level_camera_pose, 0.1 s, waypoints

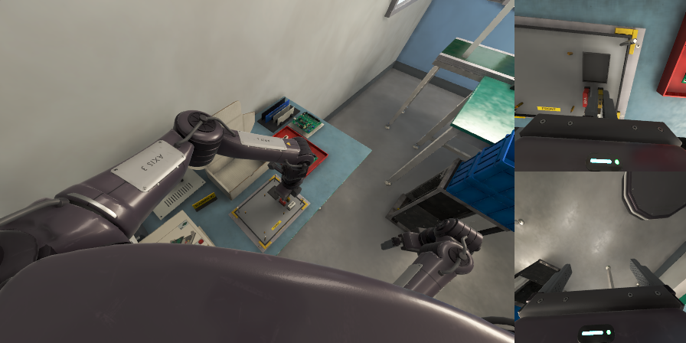R 506 694 111, 0 100 0, -99 0 17, 110. L 118 708 321, 0 100 0, 73 0 69, 7. Base. Head 10 58. Camera 741, 0 85 53, 100 0 0
R626674278500600500401500517110 L529677330500600500573500569007 B500500500 E500500

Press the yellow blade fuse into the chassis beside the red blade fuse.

R626673278500600500401500517110 L529677330500600500572500569015 E496499
